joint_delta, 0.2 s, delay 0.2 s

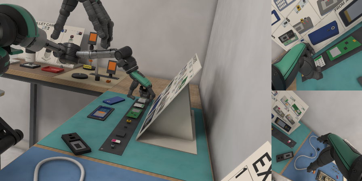R joints 117 55 -66 112 -98 100 -127, 480 -189 308, 0 0 -100, 100 0 0, 96, tips 15 -12 123, 21 106 124, 4 106 125, -13 107 122, -28 104 102. L joints 58 57 -43 99 54 -70 27, 599 289 28, 0 0 -100, -100 8 0, 29, tips 16 -17 107, 16 -78 108, 6 -43 74, -10 -40 66, -22 -39 60. Torso joints 207. Base. Camera 666 -713 359, -9 96 -27, 98 13 14

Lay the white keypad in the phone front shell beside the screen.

R500500500499500500500500 L492500499490495515494501t500500500i500501500m500500499r500500499l500500500 B500500500
